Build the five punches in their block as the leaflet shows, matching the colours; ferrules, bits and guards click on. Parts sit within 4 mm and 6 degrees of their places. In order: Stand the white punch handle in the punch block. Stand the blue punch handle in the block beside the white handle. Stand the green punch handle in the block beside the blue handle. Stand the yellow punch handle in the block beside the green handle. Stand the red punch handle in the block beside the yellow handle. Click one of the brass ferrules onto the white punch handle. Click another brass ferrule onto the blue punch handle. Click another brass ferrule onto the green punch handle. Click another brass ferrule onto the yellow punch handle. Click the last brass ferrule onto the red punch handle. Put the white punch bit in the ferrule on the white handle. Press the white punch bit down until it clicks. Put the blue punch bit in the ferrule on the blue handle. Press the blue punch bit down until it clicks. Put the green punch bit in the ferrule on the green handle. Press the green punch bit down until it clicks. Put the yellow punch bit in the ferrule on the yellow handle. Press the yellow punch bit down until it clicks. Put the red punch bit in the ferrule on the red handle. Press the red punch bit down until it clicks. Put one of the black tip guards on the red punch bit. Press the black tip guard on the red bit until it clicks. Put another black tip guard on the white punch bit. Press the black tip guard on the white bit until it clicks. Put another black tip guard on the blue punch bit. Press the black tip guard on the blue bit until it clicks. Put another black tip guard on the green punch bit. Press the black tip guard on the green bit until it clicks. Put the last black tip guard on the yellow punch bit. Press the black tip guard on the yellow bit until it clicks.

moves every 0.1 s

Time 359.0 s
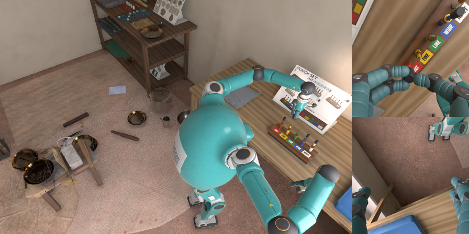C549 R648766361500600501479499598126t500425646i512574647m488574647e592714311 L685775490506600505464506407004t500512629i512490631m488492630e627731542

L525502455t500495497i500506496
L520510466t500494496m500504498
L513516478499501498500i500507496
L506516490
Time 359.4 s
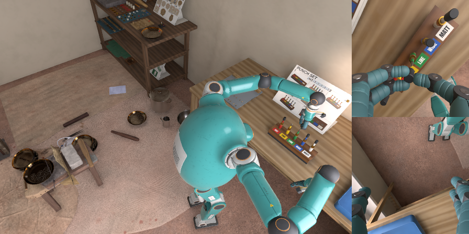C549 R649766361500600501479499598126t500425646i512574647m488574647e592714311 L692779477507600504464507407004t500512629i512490630m488492630e634732526

L501511498t500494497
L500506500
hold
hold
hold
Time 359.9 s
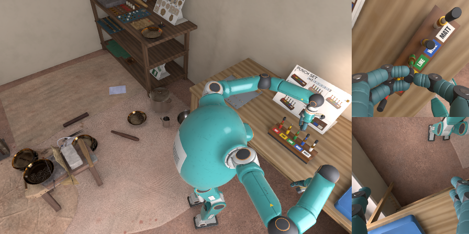C549 R648766361500600501479499598126t500425646i512574647m488574647e592714311 L693782476508600504463506407004t500512629i512490630m488492630e634733526

L500501500501500501500
L500503500501500502500
L500505499
L500506500
